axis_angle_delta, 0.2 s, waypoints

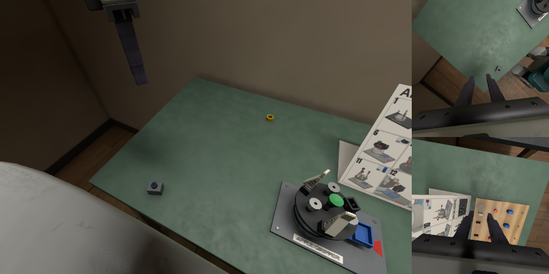R 488 -592 138, 0 0 -100, -100 0 0, 41. L 400 329 307, 0 0 -100, -61 -79 0, 36. Base. Camera 140 35 512, 59 29 -76, 44 -90 0

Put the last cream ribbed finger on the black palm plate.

right position: 0.1 0.0 -0.1; rotation: 0.66 0.69 -0.29 0.1
left position: 0.0 0.0 0.0
base: 0.0 0.0 0.0
